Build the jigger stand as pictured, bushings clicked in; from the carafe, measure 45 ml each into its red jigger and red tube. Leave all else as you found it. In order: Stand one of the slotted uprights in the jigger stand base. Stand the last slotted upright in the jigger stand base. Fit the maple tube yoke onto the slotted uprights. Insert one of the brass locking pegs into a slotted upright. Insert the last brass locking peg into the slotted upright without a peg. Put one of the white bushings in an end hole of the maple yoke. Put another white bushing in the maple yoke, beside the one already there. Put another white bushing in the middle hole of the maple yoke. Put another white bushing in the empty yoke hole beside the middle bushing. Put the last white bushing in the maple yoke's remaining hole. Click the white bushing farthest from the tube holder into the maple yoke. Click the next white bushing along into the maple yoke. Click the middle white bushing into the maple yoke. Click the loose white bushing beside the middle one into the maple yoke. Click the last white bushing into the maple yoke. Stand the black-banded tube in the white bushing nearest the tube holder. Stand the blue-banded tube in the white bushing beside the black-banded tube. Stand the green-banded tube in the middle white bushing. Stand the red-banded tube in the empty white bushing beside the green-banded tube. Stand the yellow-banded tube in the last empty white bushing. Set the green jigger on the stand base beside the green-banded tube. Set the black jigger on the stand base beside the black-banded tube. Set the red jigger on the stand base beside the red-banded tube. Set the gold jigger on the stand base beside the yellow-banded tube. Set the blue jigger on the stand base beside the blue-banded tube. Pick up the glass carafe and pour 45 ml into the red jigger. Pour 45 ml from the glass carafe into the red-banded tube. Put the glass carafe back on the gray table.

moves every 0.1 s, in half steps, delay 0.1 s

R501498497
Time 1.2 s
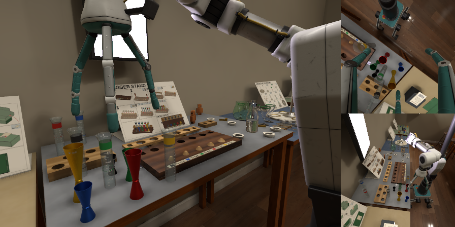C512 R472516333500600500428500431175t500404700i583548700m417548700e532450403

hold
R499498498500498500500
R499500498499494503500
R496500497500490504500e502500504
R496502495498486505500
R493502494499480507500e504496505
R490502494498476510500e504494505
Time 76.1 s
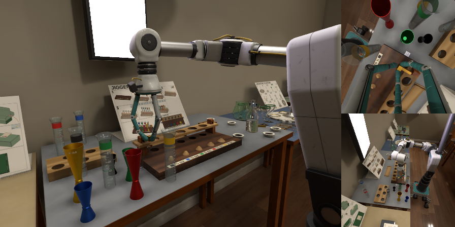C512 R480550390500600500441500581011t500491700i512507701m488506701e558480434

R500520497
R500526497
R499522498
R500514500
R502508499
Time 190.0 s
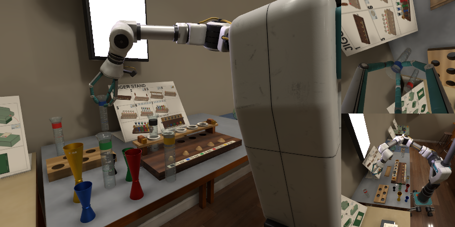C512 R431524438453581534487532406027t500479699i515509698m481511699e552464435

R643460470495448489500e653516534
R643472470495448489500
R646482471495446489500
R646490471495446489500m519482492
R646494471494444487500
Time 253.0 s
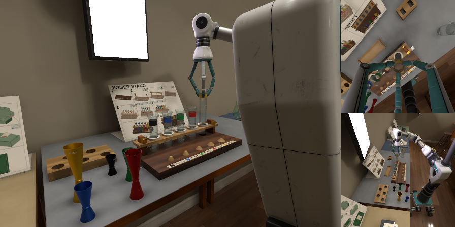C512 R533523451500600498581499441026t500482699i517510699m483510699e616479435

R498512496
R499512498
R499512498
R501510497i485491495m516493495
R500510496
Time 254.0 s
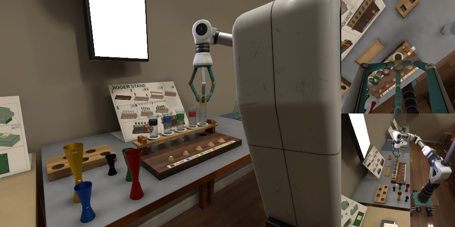C512 R533529451500600498581499441026t500482699i518510699m484510699e617482435

R500512496
R500510496
R501510497
R501510497
R501512497
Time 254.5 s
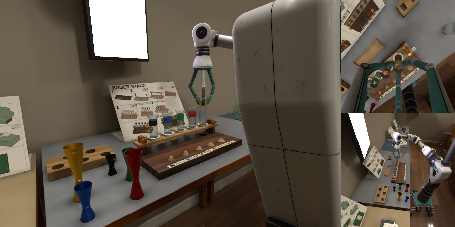C512 R533533451500600498581498441026t500482699i518510699m484510699e617483435

R498512496
R498512496
R498510496
R501510497
R501510497
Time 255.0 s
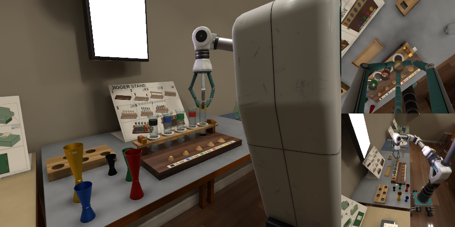C512 R533536451500600498581498441026t500482699i518510699m484510699e618484435

R501512497
R498512496i484492494m515492495
R498512496
R498510496
R501510497
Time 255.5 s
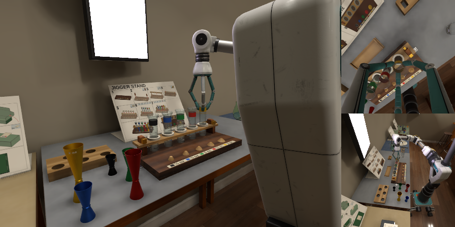C512 R533539451500600498581498441026t500482699i518510699m483510699e618485435

R501512497
R501510497
R501508497
hold
hold
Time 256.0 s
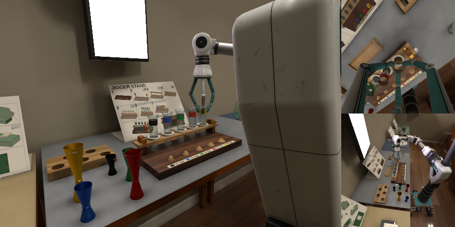C512 R533541451500600498581498441026t500482699i517510699m483510699e619486435

R498498496
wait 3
Rt500507498i488493496m511495496
Rt500502499i496498499m504498499
Rt500499500i501500500m499500500
Rt500499500i501501500m499501500
Rt500498500i501501500m499501500
Rt500498500i502501500m498501500
Rt500494500i505503500m495503500
R501498497t500489500i510505500m491505500
Rt500490500i508504500m492505500
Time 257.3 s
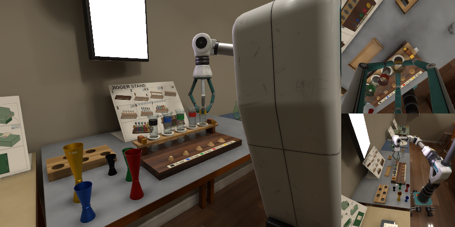C512 R533542451500600498581499441038t500475699i523513699m478513699e619486435

hold
hold
hold
R498496496
R498486496t500499500
R500474496
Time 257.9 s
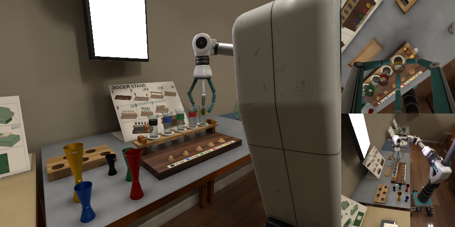C512 R533541451500600498581498441054t500467699i529517699m471517699e619485435

R501450497
R498430496e495478498
R494414492
R487408482
R469418464
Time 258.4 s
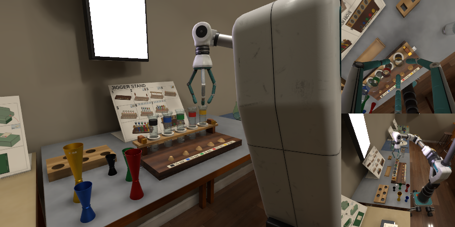C512 R533527450500600498581499441054t500466699i529517699m471517699e616480436

R450436442
R427462415
R410480394e428468516
R400492381e416464515
R398498378e404464512
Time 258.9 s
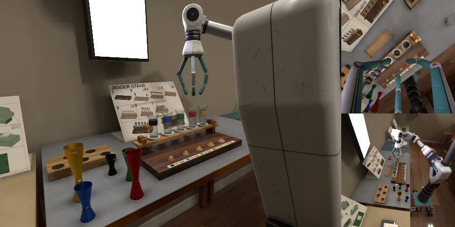C512 R517519433500600498581499441054t500466699i529517699m471517699e601472439

R397504376501500502500e398466508
R398512378e392472505
R400524381501500502500e387478500
R402536382e383486496
R404550386e381496492
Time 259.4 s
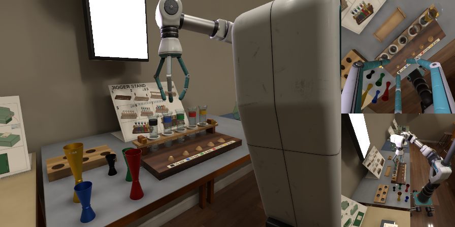C512 R494522407500600500581499441054t500466699i529517699m471517699e575465439

R406558385e378500485
R407562387501500502500e374504478
R408562389e375504470
R415556399
R426548409
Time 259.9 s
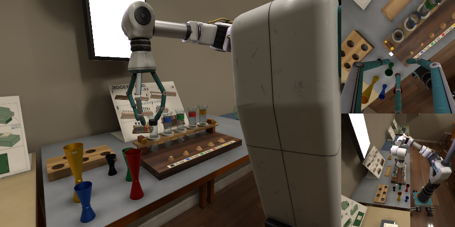C512 R474536383501600500581499441054t500466699i529517699m471517699e546464433

R445538431
R463526454
R480510476
hold
hold
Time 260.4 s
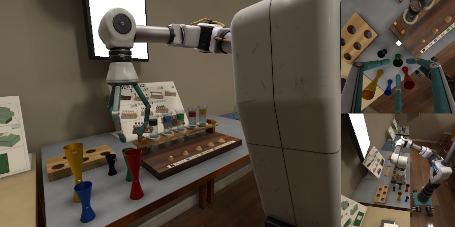C512 R466541373500600500581500441054t500466699i529517699m471517699e535466429

hold
hold
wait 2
R500506496e498516505
R500512496
R499526494
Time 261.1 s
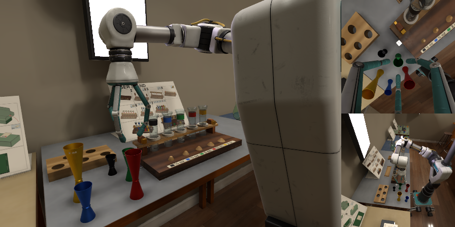C512 R466542373500600500581500441054t500466699i529517699m471517699e535468430

R499534494
R503546492
R501550493
R500546496
R500536496
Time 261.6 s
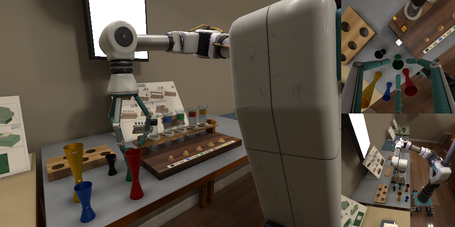C512 R466551373500600500581500441054t500466699i529517699m471517699e533473430

R501522497
R499512498
R499504498
hold
hold
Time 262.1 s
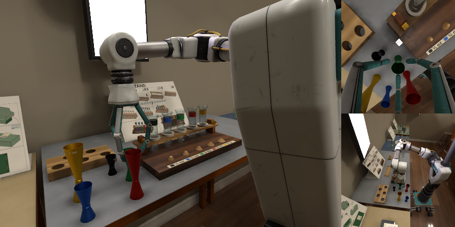C512 R466555372500600500581500441054t500466699i529517699m471517699e533474431

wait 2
Rt500505500i496498500m504497500
Rt500510500i491495500m509494500
Rt500511500i490494500m510494500
Rt500510500i491495500m509495500
Rt500503500i496498499m504498499
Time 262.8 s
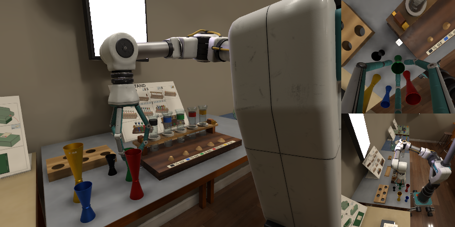C512 R466555372500600500581500441033t500477699i520512699m480511699e533475431

Rt500506498i491495497m509495497
Rt500511496i485491494m515491494
Rm514492495
R501492497
R501484497i487492496
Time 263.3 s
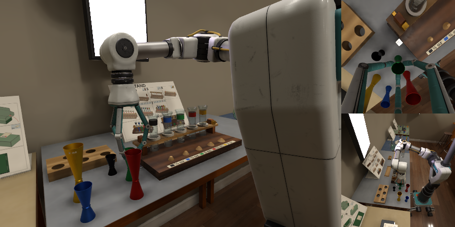C512 R466555372500600500581500441029t500480698i518511698m482510699e533474431

R502468499
R508454503
R523446511
R544446523
R568456541
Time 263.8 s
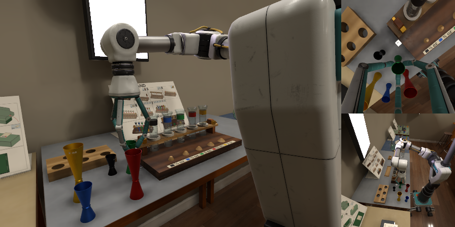C512 R468548374500600500581500441029t500480698i518511699m482510699e538470432

R591470557e607494540
R608482569e631504544
R616488573e640512540
R619492574e650520533
R619492574e655524524
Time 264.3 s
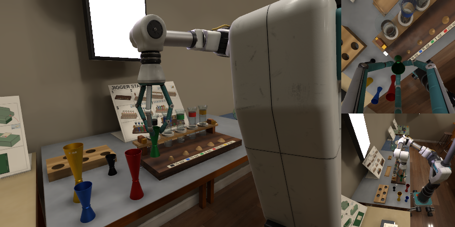C512 R489542388499600500581501441029t500480698i518511699m482510699e565471441

R618492572e657530514
R618492572e657532501
R609496566
R595498557
R571502542
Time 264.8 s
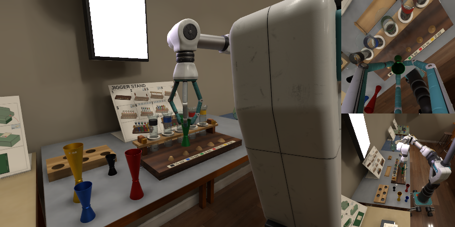C512 R515541404499600499581501441029t500480698i518511699m482510699e598478441

R545506525
R524508513
R509506505
R502504499
hold
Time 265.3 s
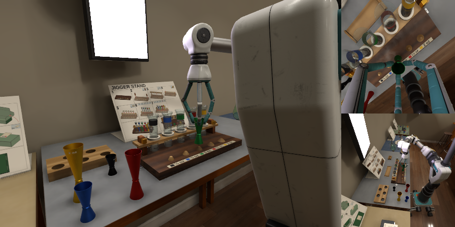C512 R523543410500600500581500441029t500480698i518511699m482510699e606481439

hold
hold
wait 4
R499502498499500498500
R499506498
R497514499496500497500
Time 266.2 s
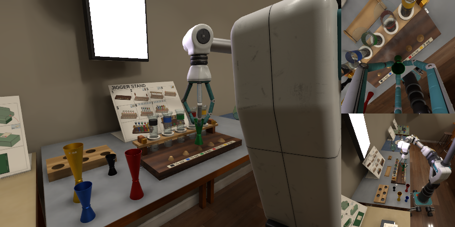C512 R523544409500600499581499441029t500480698i518511699m482510699e605481440

R497520499496500497500
R499522498
R500520496
R500514496
hold
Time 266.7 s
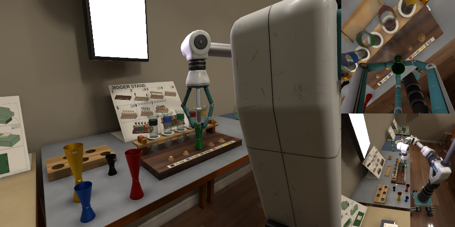C512 R523548409502600498581497441029t500480698i518511699m482510699e605483440

R499502498
Ri487491495m514493495
hold
hold
Rt500504499i493496498m507496498
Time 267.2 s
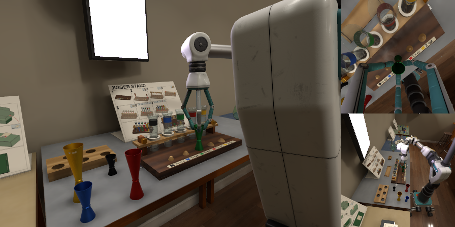C512 R523549410502600498581497441029t500480698i519511699m483511698e605483440

Rt500501500i499500500m499500500
Rt500499500i501501500
Rt500498500i501501500m499501500
Rt500498500i502501500m499501500
Rt500497500i502501500m498501500
Rt500491500i507504500m492504500
